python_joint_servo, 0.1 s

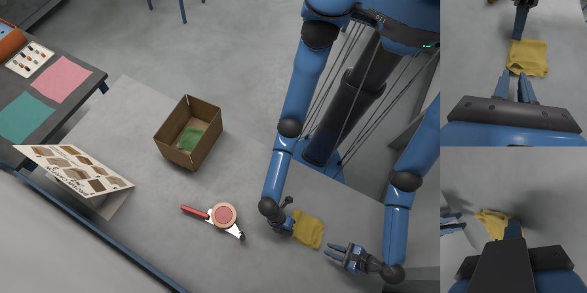R joints -13 23 59 33 -77 1, 551 14 18, 0 55 -84, 9 -83 -55, 0. L joints 15 22 62 46 -96 77, 544 173 59, 1 -74 -67, -100 -2 2, 22. Torso joints 761. Base. Camera 823 -96 1239, -35 -26 -90, -51 86 -5
right.servo_j([-0.223, 0.397, 1.035, 0.583, -1.335, 0.018])
right.gripper.move(0.000)
left.servo_j([0.258, 0.377, 1.081, 0.807, -1.678, 1.341])
left.gripper.move(0.022)
torso.move(0.761)
base.move(0.000, 0.000, 0.000)

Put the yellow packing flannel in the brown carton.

right.servo_j([-0.219, 0.393, 1.050, 0.578, -1.348, 0.022])
